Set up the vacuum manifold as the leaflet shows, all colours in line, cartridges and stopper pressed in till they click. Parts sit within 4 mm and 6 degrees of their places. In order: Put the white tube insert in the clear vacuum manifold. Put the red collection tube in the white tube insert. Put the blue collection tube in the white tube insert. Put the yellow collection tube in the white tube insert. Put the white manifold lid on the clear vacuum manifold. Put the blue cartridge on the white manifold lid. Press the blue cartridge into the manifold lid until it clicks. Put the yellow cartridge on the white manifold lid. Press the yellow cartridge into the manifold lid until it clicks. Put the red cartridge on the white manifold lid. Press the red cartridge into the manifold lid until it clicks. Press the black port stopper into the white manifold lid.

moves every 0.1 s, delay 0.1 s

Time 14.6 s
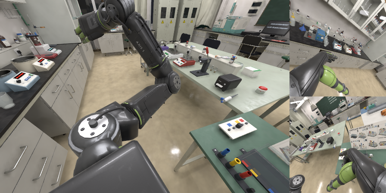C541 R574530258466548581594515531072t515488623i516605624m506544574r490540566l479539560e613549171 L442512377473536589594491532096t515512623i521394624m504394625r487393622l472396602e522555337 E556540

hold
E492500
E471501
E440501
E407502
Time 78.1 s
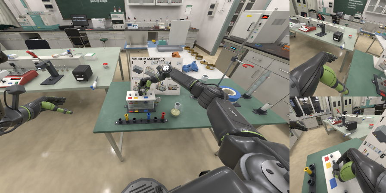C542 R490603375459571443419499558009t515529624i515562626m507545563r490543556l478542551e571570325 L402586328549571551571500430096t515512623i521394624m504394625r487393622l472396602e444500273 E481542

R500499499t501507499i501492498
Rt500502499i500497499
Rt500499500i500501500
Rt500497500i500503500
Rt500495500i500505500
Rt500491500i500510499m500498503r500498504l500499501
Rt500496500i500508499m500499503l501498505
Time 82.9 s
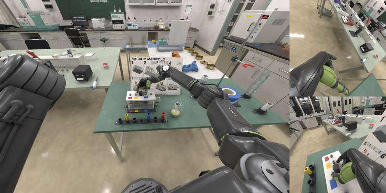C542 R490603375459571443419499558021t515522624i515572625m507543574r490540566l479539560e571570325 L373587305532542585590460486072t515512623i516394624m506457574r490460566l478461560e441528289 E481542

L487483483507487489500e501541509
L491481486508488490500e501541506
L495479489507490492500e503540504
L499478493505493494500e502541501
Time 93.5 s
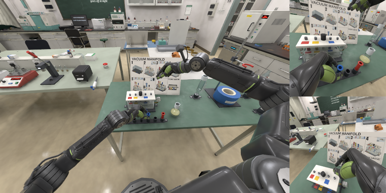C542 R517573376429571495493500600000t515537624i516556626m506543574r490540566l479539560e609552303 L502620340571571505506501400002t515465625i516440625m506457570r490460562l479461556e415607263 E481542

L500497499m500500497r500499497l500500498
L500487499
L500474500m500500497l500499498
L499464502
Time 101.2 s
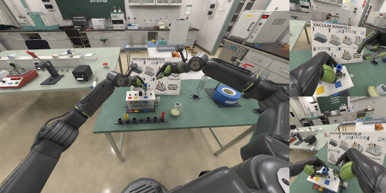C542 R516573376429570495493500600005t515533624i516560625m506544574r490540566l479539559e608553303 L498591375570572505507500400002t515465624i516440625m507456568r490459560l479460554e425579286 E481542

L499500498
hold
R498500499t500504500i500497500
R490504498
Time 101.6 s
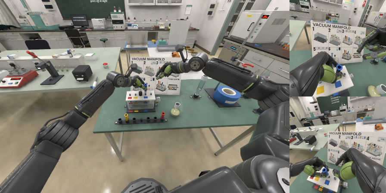C542 R516573376429570495493500600005t515533624i516560625m506544574r490540566l479539559e608553303 L498591375570572505507500400002t515465624i516440625m507456568r490459560l479460554e425579286 E481542

R480509496t500504500i500496500 Li501505499
R470511495t500503499i500497499r500500499e487500515 Lt500494498m500500499
R465510496t500501500i500499500r500501500e483499517 Lt500493498i501506498m500500498r499499499l500500499
R469509496t500503499i500497499m500500499r500500499 Li501507498r499499498
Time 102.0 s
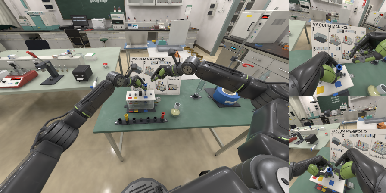C542 R507577375429570495493501600000t515537624i516556625m506543574r490540566l479539559e605553307 L498591375569572505507500400002t515465624i516440625m507456567r490459560l479460554e425579286 E481542

R478509496t501506498i501494498m500500497r500500497l500500498 Lt500495498i501506498m500500498
R489505497t500498501i500502501m500500501r500499500l500500501 Lt500494498
R496501498t500501500i500499500m500500501r500501500l500501500 Li500506498l500499499
Rt500504499i500496499m500500498r500501498l500501498
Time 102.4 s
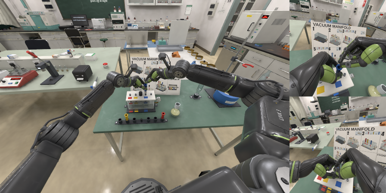C542 R499581374429570495493501600000t515539624i516555625m506543573r490540565l479539559e600554311 L498591375569572505507500400002t515465624i516441625m507456565r490458558l478460553e425579286 E481542

Rt500499500i500501500m500500501r500500501l501500500 Lt500494499i500505499
R499499499m500500501l500499501 Lt500493498i501506498
R499504499r500500502l500500502 Lt500495499i500504499
R500509499501500499500t500499501l500500501 Li501505499m500500501l501501501
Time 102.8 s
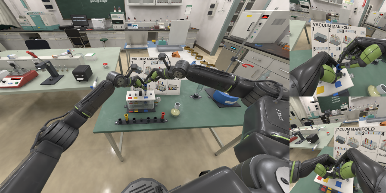C542 R499581374429570495493500600000t515538624i516555625m506543574r490540566l479539559e600554312 L498591375569572505507500400002t515465624i516440625m507456565r490458558l478459553e425579286 E481542

R500509499 L500500499t500496499i501504499r500500501
R500507499500500500500 L500501499m500500502
R499507499 Lr500500501
R499509499 L499502498t500495499i500505499
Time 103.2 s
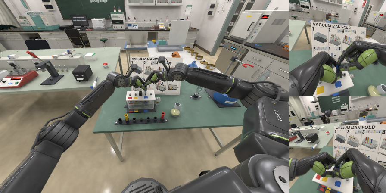C542 R499584375429570495493500600000t515537625i517556625m506544574r490540566l479539560e600555312 L498592375569572505507500400002t515465624i516440625m507456566r490458559l479460554e425579286 E481542

R500511498i499501501 Lt500494498i500506498
R500512498t499500500 L500501499t500495499m500500499
R500512498i499503502
Ri498504501
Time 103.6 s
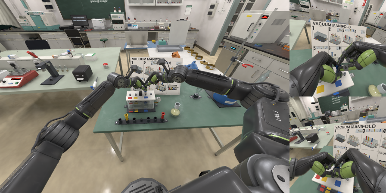C542 R499586375428570496493499600000t516537625i517554625m506544574r490540566l479539560e600556312 L498593375569572504507500400002t515464624i516440625m507456567r490458559l479460554e425580286 E481542

L500498499t501496499i500504499
Ri498505501 Lm500500501r500500501l500500501
R500508498t499501499
R500506498i498506502
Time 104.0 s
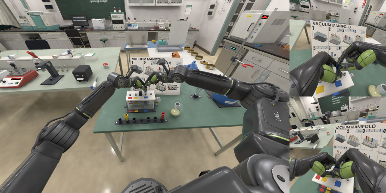C542 R499586375428570496493499600000t515537625i516554625m506544574r490540566l479539560e600556312 L498593375569572505507500400002t515464624i516440625m507456567r490458560l478460554e426580286 E481542

R500504498
R499502498t499501500
R499500498t500495500i497510501 Lt501498499i501504499m500500501
R499497498i497511501 Lt500499500i500501500m500500501
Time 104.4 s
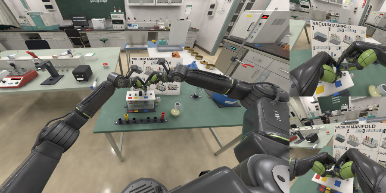C542 R499585375429570495493499600000t515538624i516556626m506544574r490540566l479539560e600556312 L498593375569572505507500400002t515464624i515439625m507456567r490458560l478460555e426580286 E481542

R499494498i497511500 Lt500502500i500499500m500500499
R499490499i499502499 Lt500503500i500497500m500500499
R499490498i500496499 Lt500505500i500495500
R499493498 Lt500512500i499490500m500501503r500500502l500500502
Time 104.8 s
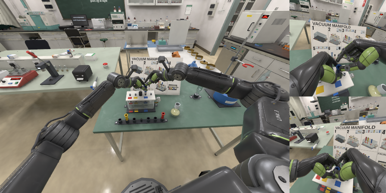C542 R499583375429571495493500600007t515533624i515565626m506544575r490540566l479539560e600555311 L498593375570572505507500400005t515466624i516437625m507456567r490458560l478460555e425579286 E481542

Ri500497500 Lt500510500i499493500m499501505l501502503
Lm499500505
Lm499500504r500500502l501501503
Lm500500502r500500502
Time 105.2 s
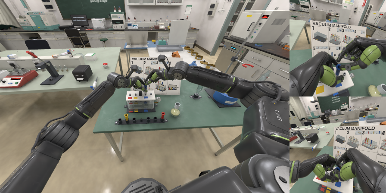C542 R499582375429571495493500600005t515533624i515562626m506544574r490540566l479539560e600555312 L498593375569572505507500400019t515477624i515429626m506457571r490458562l479461557e425579286 E481542

Lm500500502r500500502
hold
Lr500501501
R500497499
R500486499500500499500 Lr500501501
R499474499500500497500t500503501i501495500 L498497499r500501501
R499474498501500494500 L492488498
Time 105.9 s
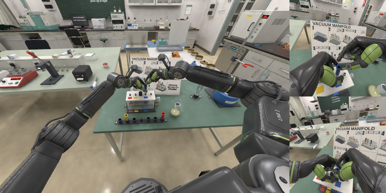C542 R499580375430571495493500600005t515533624i515561626m506544574r490540566l479539560e600554312 L498593375569572505507500400019t514477624i515429626m506457574r490459565l479461559e425580286 E481542

R500481497501500493500t500504500e494486504 L486479497m500500501
R500490498500500495500t500504499i500495499m500500499l500500499e496491503 L484479495500499500500
Rt500502500i500499500m500500499l501500500 L484485490500498499500
Rt500501500m499500500 L480497479500496498500
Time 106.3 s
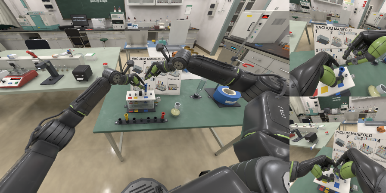C542 R500572374436576495493500600000t515536624i516556626m506544574r490540566l479539560e598549313 L494586374569572505508500400019t514477624i515429626m506457574r490460566l479461559e422577285 E481542

Rm500500501 L474509468501495497500
R499498498i500501500 L471516460501496497500
L471520458500497497500
L473524458500497498500
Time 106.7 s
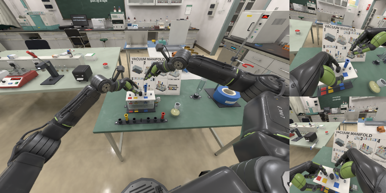C542 R500573374436577495493500600000t515538624i516556626m506544575r490541566l479539560e598550313 L484589362571569511514501401019t514477624i515429626m506457574r490460566l479461559e409585276 E481542

L475526459500497498500e469522460
L476528461501496497500e472520458
L478529464501496497500e477520457
L483527472500497498500
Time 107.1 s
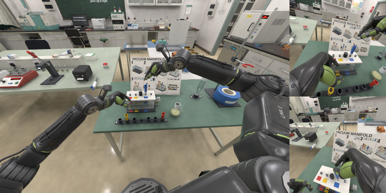C542 R500573375436576495493500600000t515538624i516556626m506544575r490541566l479539560e598550313 L473600346573567515520501402019t514477624i515429626m506457574r490460566l479461559e396595259 E481542

L489522482500497498500
L495512492
L499504497
hold
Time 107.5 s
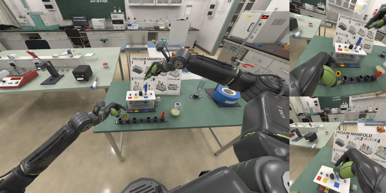C542 R500572375436577495493500600000t515538624i516556626m506544575r490541566l479539560e598550314 L469609338574564519524501403019t514477624i515429626m506457574r490460566l479461559e392601247 E481542

hold
L500511499
L500522499
L501525498
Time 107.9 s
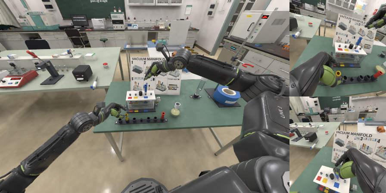C542 R500572375436577495493500600000t515538624i516556626m506544575r490541566l479539560e598550314 L469611338574565519524501403019t515477624i515429626m506457574r490460566l479461559e392602246 E481542

L500519499
L500510499
hold
L500500499
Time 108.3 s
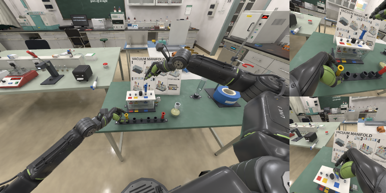C542 R500572375436577495493500600000t515538624i516556626m506544575r490541566l479539560e598550314 L469619338574565519524501403019t515477624i515429626m506457574r490460566l479461559e394605244 E481542

Lt500495500i500506500
hold
Li500506500
Lt500496500i500506500
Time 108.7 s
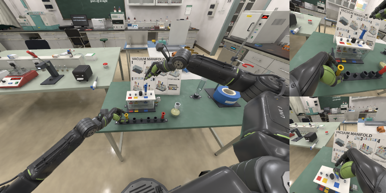C542 R500572375436577495493500600000t515538624i516556626m506544575r490541566l479539560e598550314 L469620338574565519524501403014t515474624i515433626m506457574r490460566l479461559e394605244 E481542

Lt500496500i500506500
Li501506500
Lt500496500i501506500
Lt500496500i501506500
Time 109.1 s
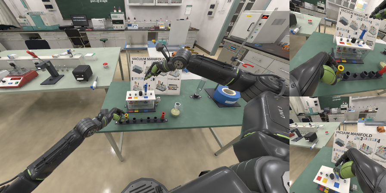C542 R500572375436577495493500600000t515538624i516556626m506544575r490541566l479539560e598550314 L469620338574565519524501403006t515469624i515439626m506457574r490460566l479461559e394605244 E481542

Lt500499500i500503499
Lt501495499i501506498m500500499r500500499
Lt501493498i501508497m500500497r500500497l500500497
Li501507498l501500497
